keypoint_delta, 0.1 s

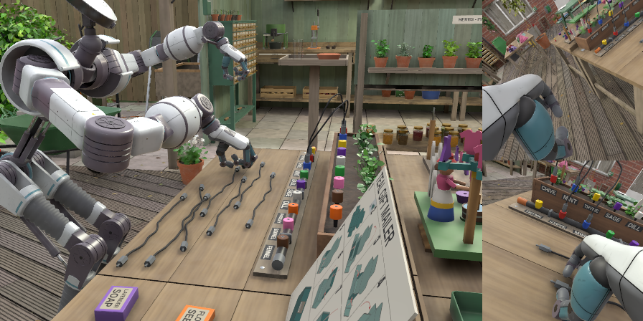R -19 489 1567, 5 98 20, 97 0 -24, 13, tips 24 35 133, 26 81 136, 9 55 93. L -29 265 2192, -1 100 0, -92 -1 40, 9, tips 24 -37 133, 26 -80 135, 9 -54 93. Base. Camera 499, 0 28 96, 100 1 0

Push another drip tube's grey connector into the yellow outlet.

R500510501496500501504500499t500499500i500500500m500500500 L500499500499501499499501499t500500500i500500500m500500499 B500500500
